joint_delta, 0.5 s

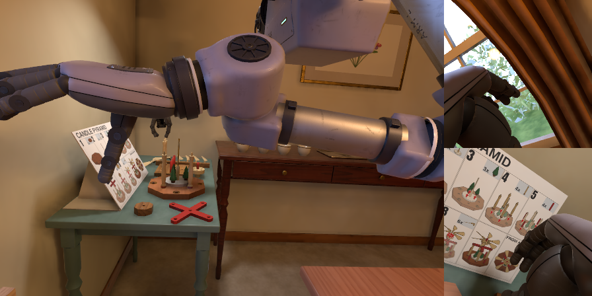R joints -13 48 107 29 -55 32, 440 -500 224, 0 1 -100, 97 -22 -1, 32, tips 15 23 124, 23 71 125, 5 70 125, -11 40 66, -27 38 59. L joints -36 23 134 -29 -33 60, 388 333 342, 61 -1 -79, -77 -26 -58, 96, tips 15 12 123, 26 -105 124, 5 -106 125, -16 -106 122, -40 -102 103. Torso joints 679. Base. Camera 225 601 406, -6 -98 -20, -100 4 7

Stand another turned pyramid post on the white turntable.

R599537247684609276501t500500500i500500500m500500500r500500499l500500500 B500500500
